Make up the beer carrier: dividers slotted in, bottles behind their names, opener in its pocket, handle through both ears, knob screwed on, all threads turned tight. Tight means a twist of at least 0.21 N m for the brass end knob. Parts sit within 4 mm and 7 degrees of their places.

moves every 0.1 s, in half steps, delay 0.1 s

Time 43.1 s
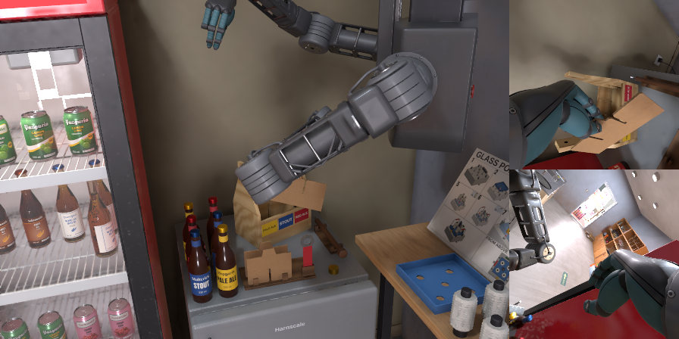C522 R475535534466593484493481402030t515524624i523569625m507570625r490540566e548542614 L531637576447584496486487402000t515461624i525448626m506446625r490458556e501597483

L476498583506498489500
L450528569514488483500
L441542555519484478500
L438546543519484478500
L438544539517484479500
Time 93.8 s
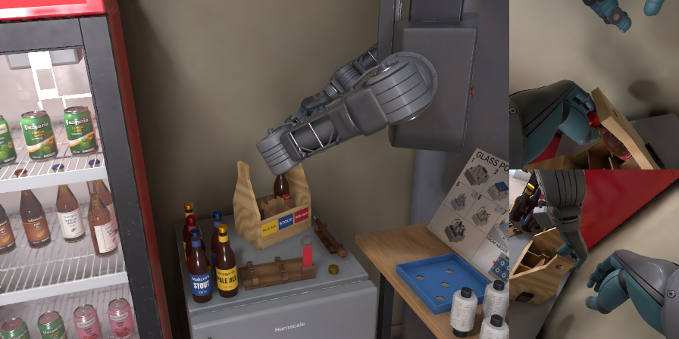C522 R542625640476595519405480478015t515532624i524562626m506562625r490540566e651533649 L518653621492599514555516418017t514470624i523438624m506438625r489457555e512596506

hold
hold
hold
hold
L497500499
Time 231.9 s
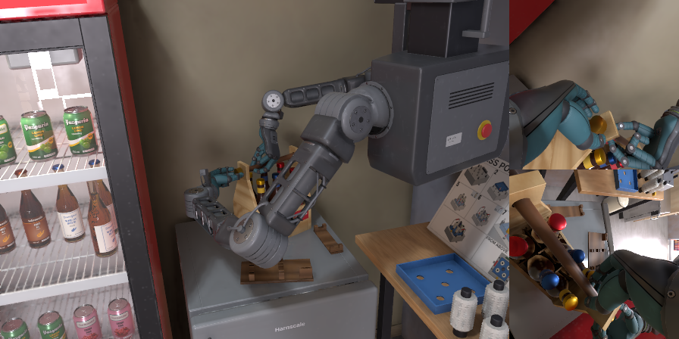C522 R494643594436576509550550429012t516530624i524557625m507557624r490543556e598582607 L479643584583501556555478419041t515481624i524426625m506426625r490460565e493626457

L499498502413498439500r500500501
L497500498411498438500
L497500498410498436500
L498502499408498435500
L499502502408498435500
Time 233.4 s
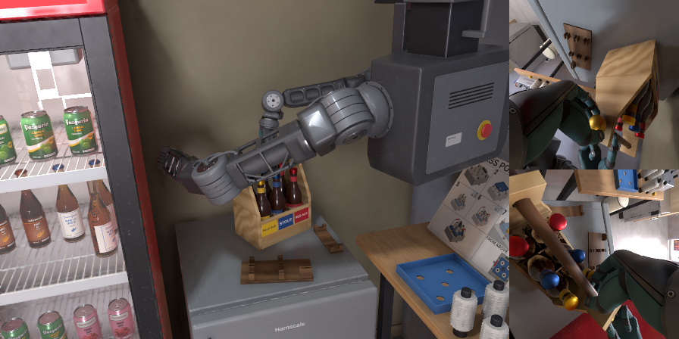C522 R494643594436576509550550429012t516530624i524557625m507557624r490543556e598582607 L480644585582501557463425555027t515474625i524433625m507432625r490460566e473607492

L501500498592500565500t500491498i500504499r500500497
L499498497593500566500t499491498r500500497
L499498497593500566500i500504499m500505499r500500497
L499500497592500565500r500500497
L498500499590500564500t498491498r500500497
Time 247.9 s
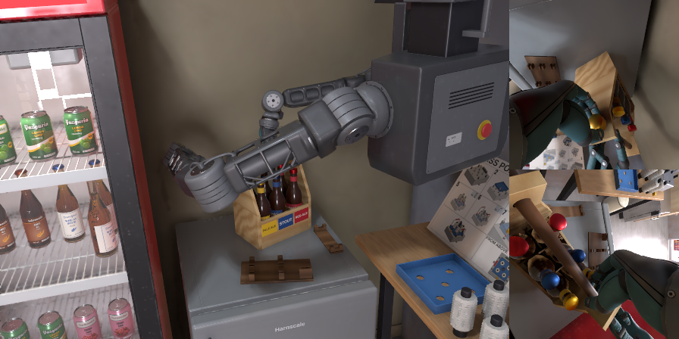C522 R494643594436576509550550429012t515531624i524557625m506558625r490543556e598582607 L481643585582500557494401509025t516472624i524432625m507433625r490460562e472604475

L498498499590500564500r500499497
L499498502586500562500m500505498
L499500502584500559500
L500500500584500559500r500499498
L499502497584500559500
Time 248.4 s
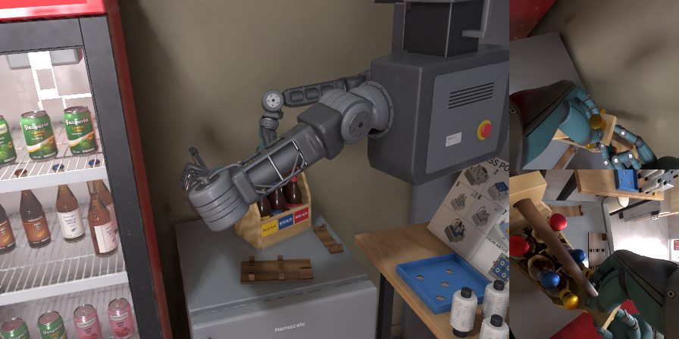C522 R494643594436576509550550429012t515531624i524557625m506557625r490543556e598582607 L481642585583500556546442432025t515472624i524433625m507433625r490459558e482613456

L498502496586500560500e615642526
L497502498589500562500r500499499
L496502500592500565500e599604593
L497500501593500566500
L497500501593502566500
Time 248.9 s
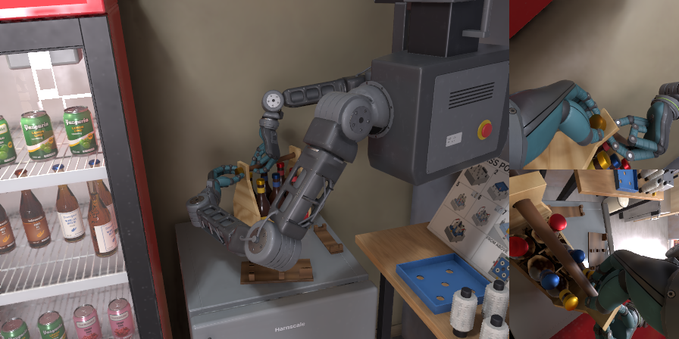C522 R494643594436576509550550429012t515531624i524557625m505558625r490543556e598582607 L480643585582501557553535423025t515473624i524433625m507433625r490457556e509643472

L497500501593502566500e500510627
Rt501517495i499495498m500490495 L498498499593502566500
L498498499577502554500
L498496499543502530500
hold
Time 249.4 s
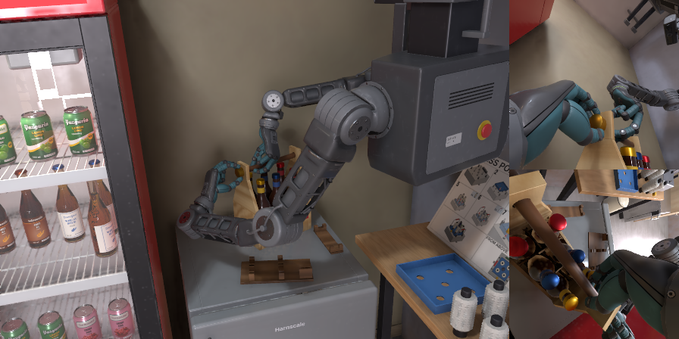C522 R494643594436576509550550429012t515531624i524557625m506558625r490543556e598582607 L480643585582500558519594472025t515472624i524433625m507433625r490457556e507642497

hold
hold
L495500497t500494498i500503499m500503499
L494500494493500496500t500499500i500501500m500501500
L492498493461500475500t500502500i500498500m500498500
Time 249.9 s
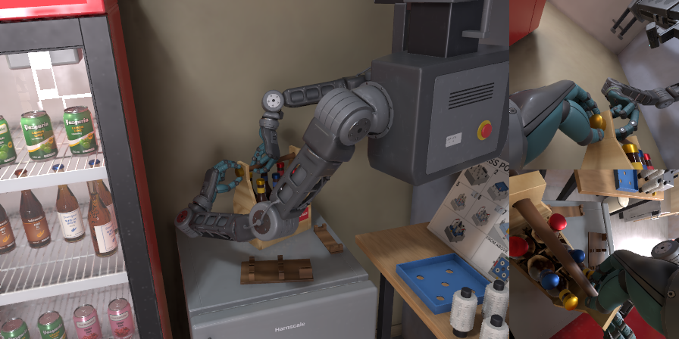C522 R494643594436576509550550429012t515531624i524557625m506558624r490543556e598582607 L480643585582500557515596478025t515473624i524433625m507433625r490457556e505641500

L492498493429500451500t500503500i500496500m500496500e523522398
L495500493411500438500t500506500i500492500m500493500r500501502
L498500496407500434500t501506500i500495500m500494500r500501505
L497498501405498433500t500504500m500497500r500501505
L497498501407498434500r500501506e438434380
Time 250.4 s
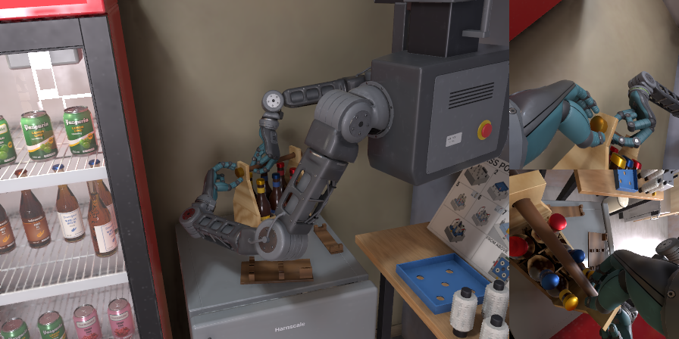C522 R494643594436576509550550429012t515531624i524556625m506557624r490543556e598582607 L479643584583501556546555431039t515479625i524426625m507426626r490458558e509643477

L500498500407498436500r500501505
L502498501411498438500r500501504
L502496504413498439500
L501498503414498438500r500500501
L497498501412498437500
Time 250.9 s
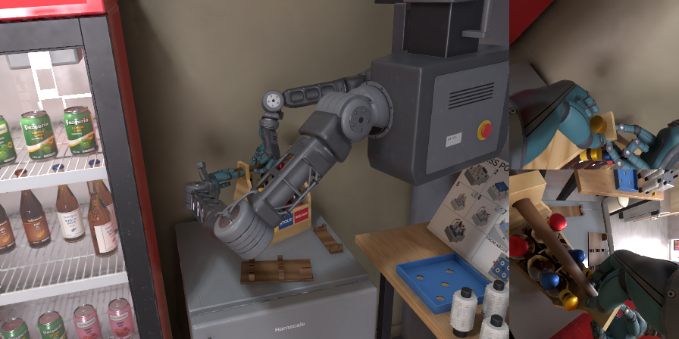C522 R494643594436576509550550429012t515530624i524556625m506557624r490543556e598582607 L480642584583500556549451428040t515481625i524426625m507426626r490460565e481610456

L498500499411498438500
L497500498409498437500
L498502499408498435500
L501502503407498434500
L502500504407500434500t500497500i500502500m500503500
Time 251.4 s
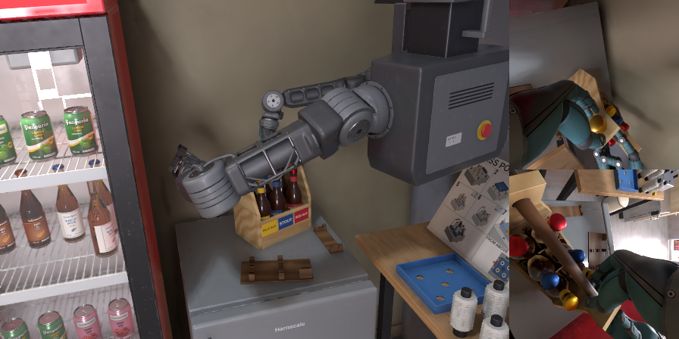C522 R494643594436576509550550429012t515530624i524556625m506557624r490543556e598582607 L479643584582500557510401486040t515481625i524426625m507426626r490460566e472601467

L504500505408500435500t500494500i500505500m500506500
L507500504409500433500i500505500
L509500505436502451500t500495500i500505500m500506500
L509500505472502477500t500495500i500505500m500501500
L507500504i500505500
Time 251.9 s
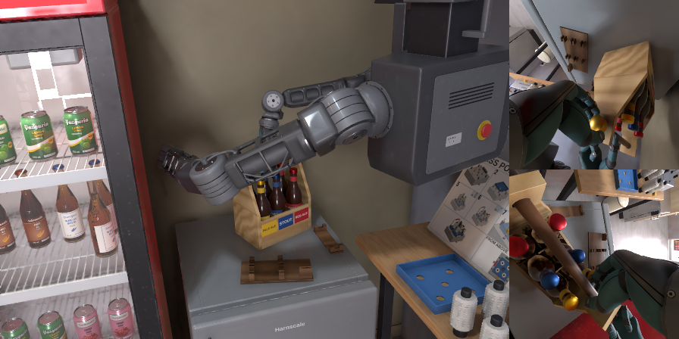C522 R494643594436576509550550429012t516530624i524556625m506557624r490543556e598582607 L480643585582501557460430559028t515475625i524431626m507432626r490460566e473607494

Lt500497499i500501499m500503499
L503500502527500518500t501493498i499503499m499506498r500500498e492492470
L502500501563500544500t501493498i499503499r500500497
L499500497585500561500t500493498i499504499m500504499
L499498497591500567500t499492498i499505499r500500497
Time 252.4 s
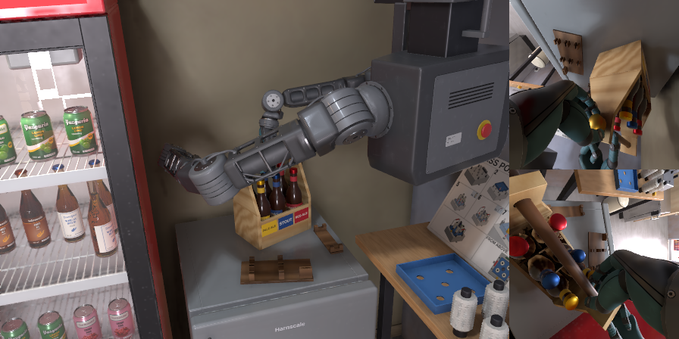C522 R494643594436576509550550429012t516530624i524556625m506557624r490543556e598582607 L481643585582500557475410536025t516473624i524433625m506433625r490460563e472605481

L498498499592500568500t499491498m500505499r500500497
L498498499592500565500t499490498i500506499e509476410
L497498498590500564500r500500497
L498498499586500562500
L498500499585500561500m500506498r500499497
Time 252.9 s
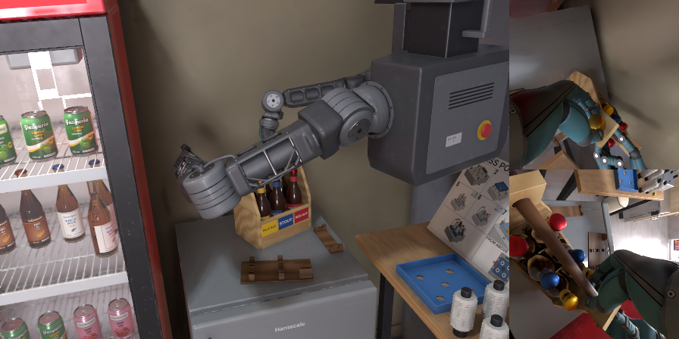C522 R494643594436576509550550429012t515530624i524556625m506557624r490543556e598582607 L481643585583500556530415457024t515472624i524433625m506433626r490460559e475602460

L498500499584500559500
L498502499584500559500
L497502498586500560500r500499499
L498502496589500562500
L497502498591500563500e606612583
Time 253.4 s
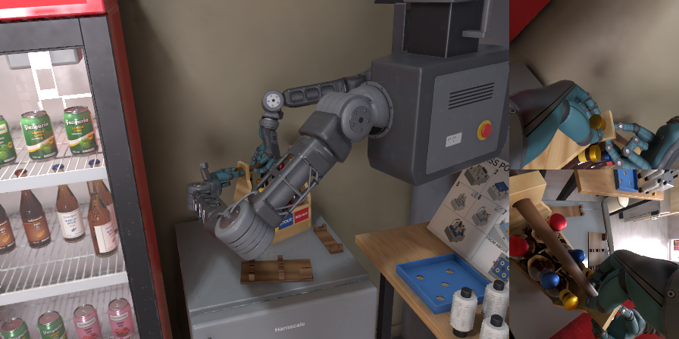C522 R494643594436576509550550429012t515530624i524556625m506557624r490543556e598582607 L481642585583501556555482419024t515473624i524434625m506433626r490458557e492626457

L497500498592500565500
L496500500593500566500
L496500500595502567500e507516630
L496498500593502566500
L497496498582502558500
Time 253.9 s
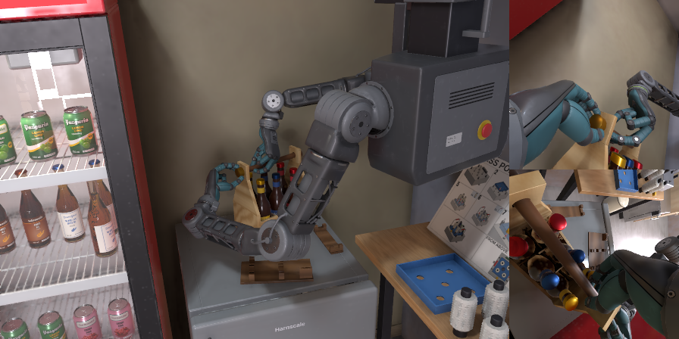C522 R494643594436576509550550429012t515530624i524556625m506557624r490543556e598582607 L480643585582501557534580450024t515472624i524433626m506433626r490458556e508644490

L498496499549502536500
L497496498519502516500
L498498496502502504500
hold
Lt500493498i499503499m500504498r500499500
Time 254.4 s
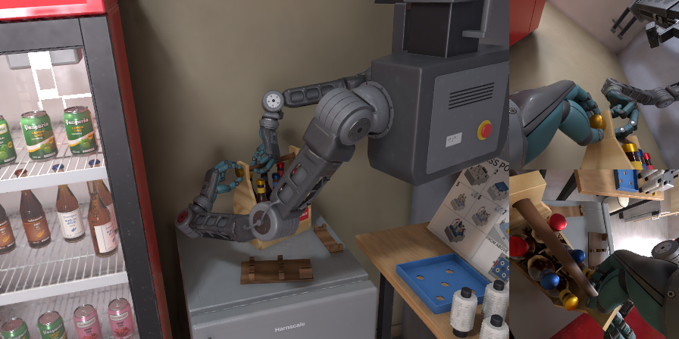C522 R494643594436576509550550429012t515531624i524556625m506558624r490543556e598582607 L480643585582500557515596478024t515472624i524434625m506433626r490458556e506641500

L495498497t500498500i500501500m500501500r500499500
L493498496490502494500t500501500i500498500m500498500r500501500
L491498495456502472500t500504500i500496500m500496500r500501500
L491498495425500449500t500506500i500494500m500494500r500501501e522522392
L496498495409500437500t500507500i500493500m500494500r500501505
L499496497408500435500t500504500i500496500r500502506
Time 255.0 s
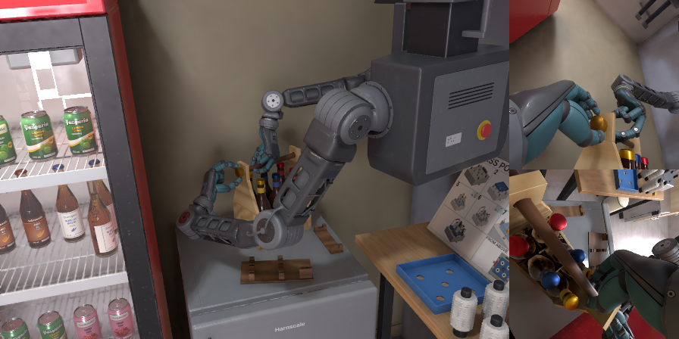C522 R494643594436576509550550429012t515530624i524556625m506557624r490543556e598582607 L479643584582501557532582453033t515477624i524429626m506429626r490458556e508644489

L500496500408500435500m500499500r500501506
L500496500407500436500r500500505e434430387
L499496502409500437500m500501499
L499496502411498438500r500500502e382366433
L502498504413498439500
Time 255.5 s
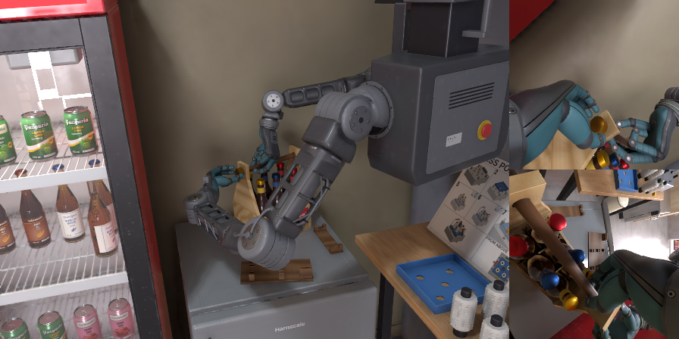C522 R494643594436576509550550429012t516530624i524556625m506557624r490543556e598582607 L479642584583501556556496417040t515481624i524425626m506426626r490459565e497631459

L501498503413498439500
L497498501414498438500
L497500498414496438500
L498500499411498438500
L500502500409500437500
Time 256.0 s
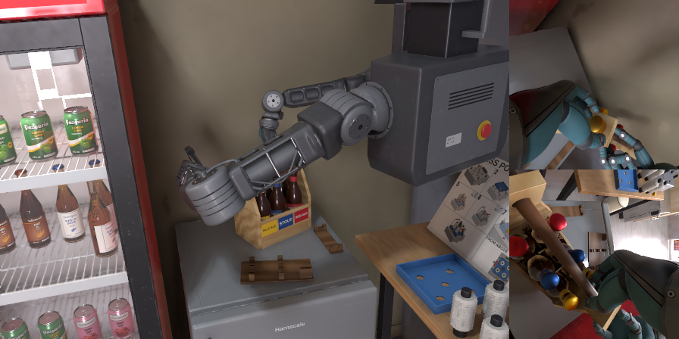C522 R494643594436576509550550429012t516530624i524556625m506557624r490543556e598582607 L480643584582500557526411462040t515481624i524425626m506426625r490460566e473600463

L501500503410500436500
L502500504410500436500t500495500i500506500m500504500
L504500505410500436500
L506500506417500440500t500495500i499506500m500504500
L509500505447500460500t500496500i499506500m501504500
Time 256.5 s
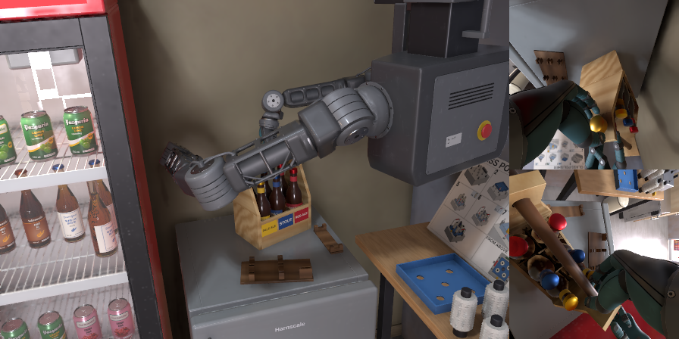C522 R494643594436576509550550429012t516530624i524556625m506557624r490543556e598582607 L479643584582501557472413541032t515477624i524430626m506430625r490460566e472606488

L509500505480502483500t500496500i500506500m501504500
Lt500496500i500501500m500505500
Rt500518494m500491496 L503498502507500504500t500497499i500503499m500501500
L503498502537500524500t501493498i499505498m500502499r500500499e494488455
L502500501569500548500t501489497i499507498m500504498r500500497
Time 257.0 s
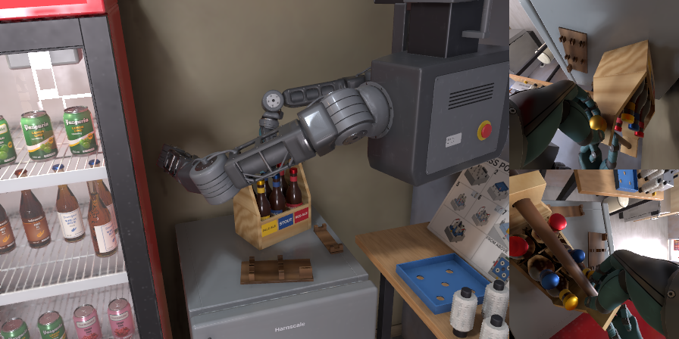C522 R494643594436576509550550429012t516531624i524556625m507557624r490543556e598582607 L480643585582501557465422551027t515474625i524433626m506432626r490460566e472606488

L500500500586500562500t501489497i499507498
L501498498590500564500r500500497
L500496500590500564500t500490498r500500497
L500498500590500564500
L500500500586500562500r500500497e518498434
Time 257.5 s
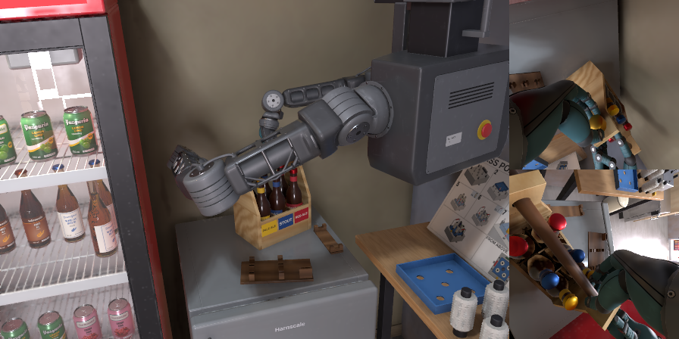C522 R494643594436576509550550429012t516531624i524557625m507558624r490543556e598582607 L481643585583500556516404477025t515473624i524433625m506432625r490460561e473601464

L500500500583500560500
L499500502582500557500r500499497
L500500500582502557500
L499502497584500559500
L498502499587500561500r500499499
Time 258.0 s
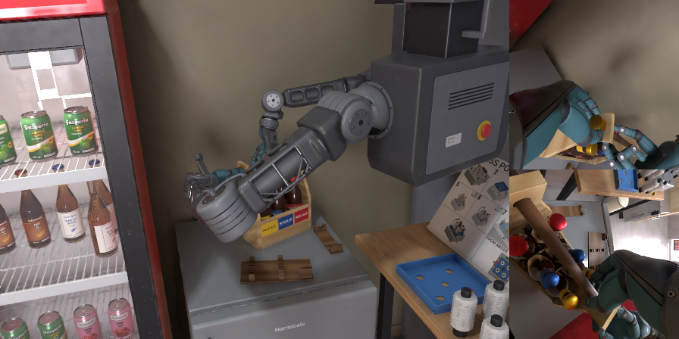C522 R494643594436576509550550429012t515531624i524557625m507558624r490543556e598582607 L481642585583501556552464423026t515473624i524433625m506432625r490459557e489622456

L498504499589500562500e616628571
L498502499591500563500
L498500499593500564500m500505498r499499499
L499502502592500565500e526532622
L499500502592500565500
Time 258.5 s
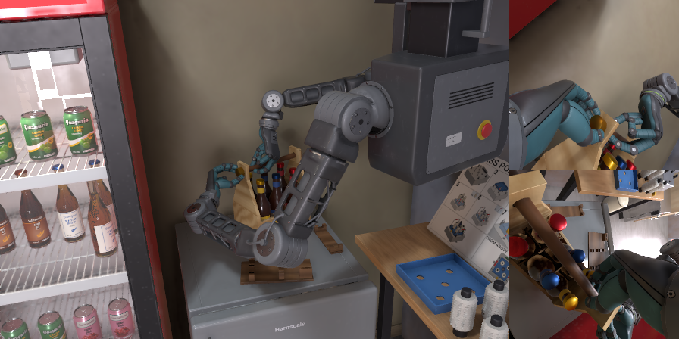C522 R494643594436576509550550429012t515531624i524557625m507558624r490543556e598582607 L480643585582501557549549428026t515473624i524433625m506432625r490458556e509643474

Rt502517494i498495498 L499500502590500564500
L500498500568502547500
L500498500532502524500
hold
hold
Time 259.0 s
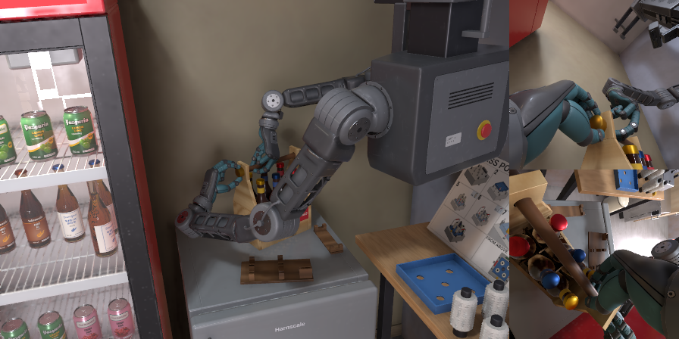C522 R494643594436576509550550429012t515531624i523557625m507558625r490543556e598582607 L480643585582500557516596478025t516474624i524434625m506433625r489457556e506641499

Lm500504499
L497498498t500495499i499503500m500502500
L495498497495500497500t500501500i500499500m500499500
L493500496465500477500t500502500i500498500m500498500e510514448
L493500496431500452500t500504500i500496500m500496500e522522399
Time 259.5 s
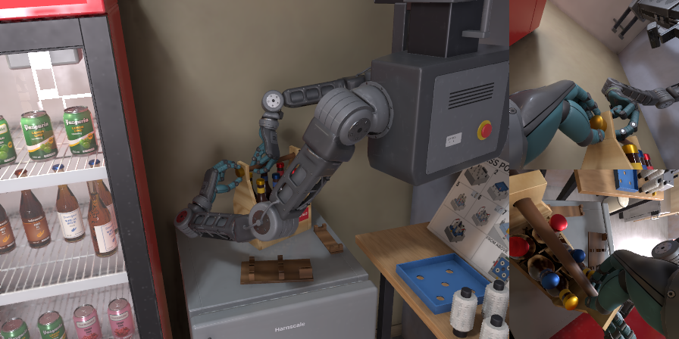C522 R494643594436576509550550429012t515531624i523557625m507558624r490543556e598582607 L480643585582501557518595474028t515476625i524433626m506432625r489457556e506642496

L497502494411500438500t500505500i500493500m500494500r500501503e520514375
L499500497408500435500m500496500r500501505
L498498499408498435500r501501505e475468376
L498498499408498435500m500499500r501501505
L500498500409498437500r500501505e410402401
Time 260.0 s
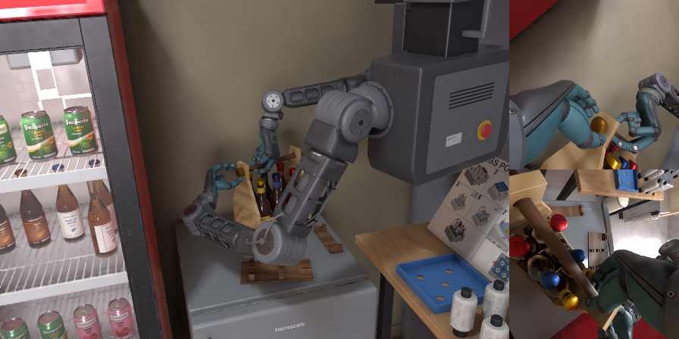C522 R494643594436576509550550429012t516531624i523557625m507558624r490543556e598582607 L479643584583501556553529421040t515480625i524426625m506426625r490458561e503637465

L501498503409498437500r500501504
L501498503411498438500
L501498503413498439500
L499498502415498439500r500500501
L496500500414496438500
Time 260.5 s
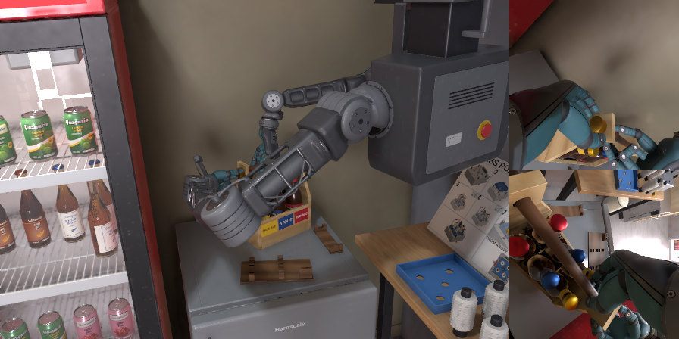C522 R494643594436576509550550429012t516531624i523557625m507558624r490543556e598582607 L480643584583500556546444431040t515481625i524425625m506426625r490459565e480610456

L498502499411498438500
L500502500409498437500
L502500501410498436500
L503500502412500437500
L503500502439502455500
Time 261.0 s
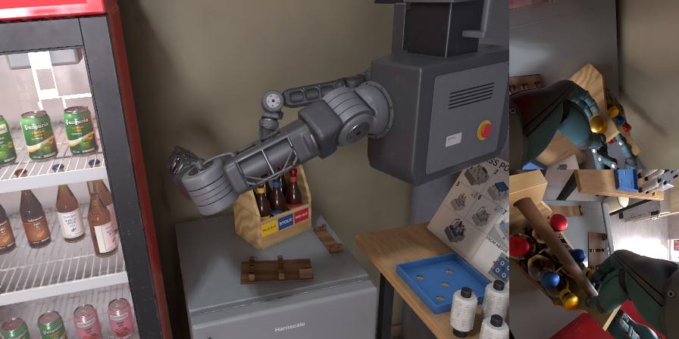C522 R494643594436576509550550429012t516531624i523557625m507558624r490543556e598582607 L479643584582500558495400508040t515481625i524425625m506426625r490459566e471603476

hold
hold
L502500501500500500500
hold
hold
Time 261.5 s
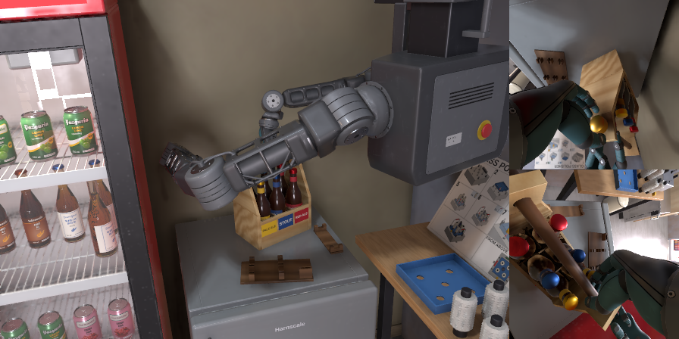C522 R494643594436576509550550429012t516531624i523557625m507558624r490543556e598582607 L479643584582501557482405527040t515481625i524425625m506426625r490459566e471604480

Rt501517495i500496499m498489495 L505500503t500496500i500504500m500503500
Rt502526491i499491497m498485493 L509500505t500494500i500505500m500505500
Rt504535484i498486494m498481489 L507500504i500505500
Rt504536483i497486494 Lt500495500i500505500m500505500
Rt504536483i497486494m498480489 Lt500496500i500506500m500505500
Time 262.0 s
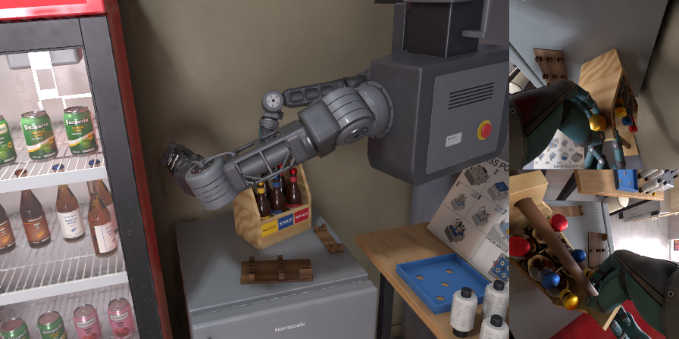C522 R494643594436576509550550429010t516532624i524556625m506558624r490543556e598582607 L481643585582501557482405527030t515475625i524430626m506430625r490459566e471604480

Rm498480489 L500500500505500503500t500496500i499501500m500499500
L500500500532500524500t500493498i499504499m500503499
L500500500564500545500t501479493i498511497m499510496r500500497
L499500497579502558500t503468487i498518494m499517493e505476417
L498500499583500560500t503466485i498519493m499518492r500500497
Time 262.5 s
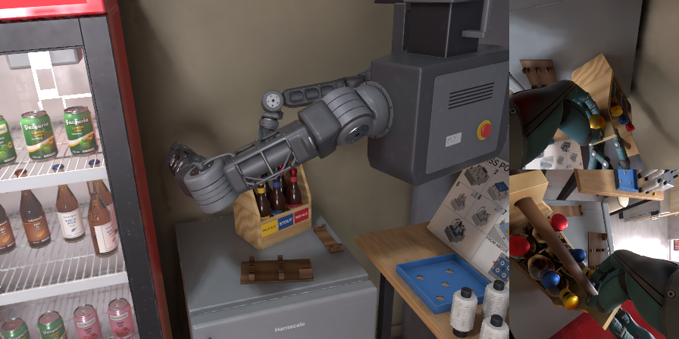C522 R494643594436576509550550429010t516532624i524556625m507558624r490543556e598582607 L481643585582500557497400504025t516472624i524433626m506432625r490459565e472603473

L497500498585500561500t502465485i497519494m500518493r500500497
L496500495583500560500i497518494
L497500498582500557500t501466485r500500497
L497500498582500557500r500500497
L495502497582500557500
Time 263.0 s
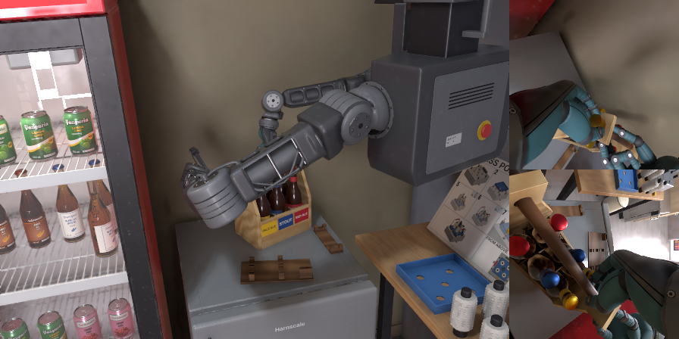C522 R494643594436576509550550429010t516532624i524556625m507558624r490543556e598582607 L482643585583500556546442433021t518470624i524435625m506433625r490459560e481611456

L495502497579498555500t499466485r500499497
L494500499555498537500
L492498498525500517500t494467485m500515493
L492496498t491467485r500499499
L492496498502500501500
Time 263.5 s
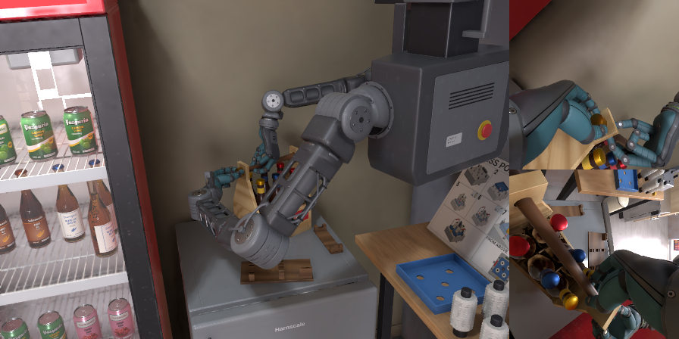C522 R494643594436576509550550429010t516532624i524556625m507558624r490543556e598582607 L481643585582501557557494418020t524470624i523434625m505436625r490458557e496630458

L492496498503500502500
L494498499518500513500t489467484r500499499
L494498499534500525500e538540529
L495498497530500520500t488467484
L494496499516500509500
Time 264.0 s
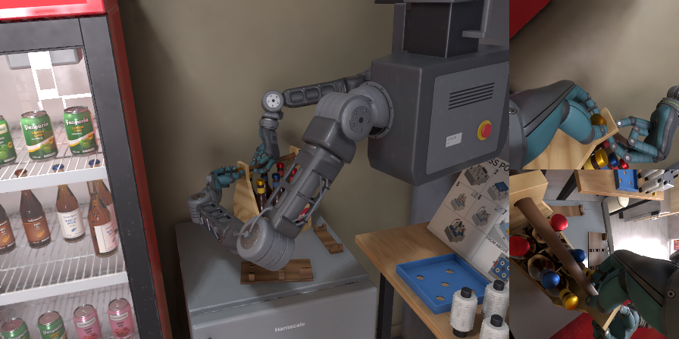C522 R494643594436576509550550429010t516532624i524556625m507558624r490543556e598582607 L481643585582501557557511418020t523469624i523434625m505436625r490457555e502636462

Lt486467485
hold
hold
L494498499520500517500
L494498499538500527500
